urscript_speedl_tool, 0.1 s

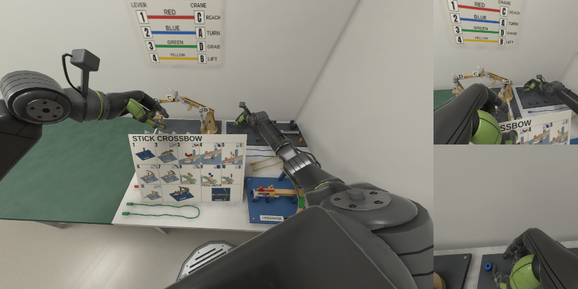R 118 574 684, -57 78 25, 39 -1 92, 14, tips 15 26 124, 15 67 125, 6 43 74, -10 40 66, -21 39 60. L -152 262 322, 66 75 4, 7 -1 -100, 19, tips 15 -23 124, 15 -71 126, 6 -43 74, -10 -40 66, -21 -39 60. Base. Head -24 49. Camera 626, 0 75 66, 100 0 0

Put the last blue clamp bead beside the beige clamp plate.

speedl(in_tool([0.000, 0.000, 0.000, 0.00, 0.00, 0.00]), a=5) # right
rq_move(218) # right
set_thumb([0.000, 0.000, 0.000]) # right
set_index([0.000, 0.000, 0.000]) # right
set_middle([0.000, 0.000, 0.000]) # right
set_ring([0.000, 0.000, 0.000]) # right
set_little([0.000, 0.000, 0.000]) # right
speedl(in_tool([0.000, 0.000, 0.000, 0.00, 0.00, 0.00]), a=5) # left
rq_move(204) # left
set_thumb([0.000, 0.000, 0.000]) # left
set_index([0.000, 0.000, 0.000]) # left
set_middle([0.000, 0.000, 0.000]) # left
set_ring([0.000, 0.000, 0.000]) # left
set_little([0.000, 0.000, 0.000]) # left
set_base([0.000, 0.000, 0.00])
set_head([0.00, 0.00])
